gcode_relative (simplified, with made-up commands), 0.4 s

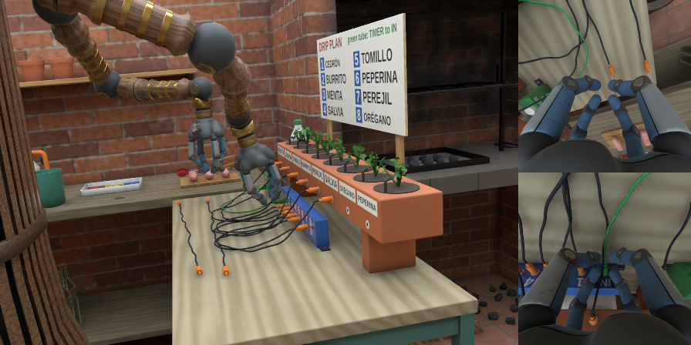R 650 162 57, 25 1 -97, 67 72 18, 31, tips 0 -23 179, 24 0 179, -1 27 180, -23 0 178. L 488 384 132, 0 0 -100, -92 -39 0, 26, tips 0 22 179, 23 0 179, 0 -23 179, -23 0 179. Base. Camera 402 -1271 434, 15 97 -20, 98 -17 -9

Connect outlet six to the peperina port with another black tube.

T1 G91 G1 X-26.5 Y-13.4 Z58.7 A-0.2 B8.8 C-4.1 S25.4
T1 M100 (thumb) 0.0 0.9 -0.4
T1 M100 (middle) 0.7 -2.6 -0.8
T1 M100 (ring) 1.4 -0.7 -0.7
T2 G91 G1 X-9.6 Y-32.3 Z-17.0 A-0.2 B0.1 C17.8 S26.5
M100 (base) -0.3 -0.1 0.0
